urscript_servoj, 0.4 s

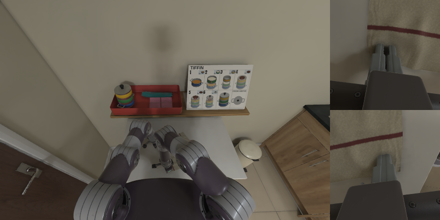R joints -37 83 18 85 49 -7 55, 316 -23 15, 3 -10 -99, -92 -39 0, 0. L joints -11 107 -18 72 -137 -15 84, 502 59 16, 9 -20 -98, -92 -40 0, 6. Torso joints 886. Base. Head 0 48. Camera 21 1 1010, 67 0 -74, 0 -100 0
servoj([-0.6469, 1.4570, 0.3208, 1.4769, 0.8585, -0.1292, 0.9653]) # right
rq_move(255) # right
servoj([-0.1993, 1.8660, -0.3094, 1.2606, -2.3925, -0.2662, 1.4589]) # left
rq_move(238) # left
set_torso([0.886])
set_base([0.000, 0.000, 0.0000])
set_head([-0.0012, 0.8380])

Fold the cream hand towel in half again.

servoj([-0.6468, 1.4621, 0.3189, 1.4746, 0.8605, -0.1311, 0.9635]) # right
servoj([-0.1982, 1.8736, -0.3066, 1.2464, -2.4160, -0.2780, 1.4830]) # left
rq_move(246) # left
set_base([0.000, 0.000, 0.0002])
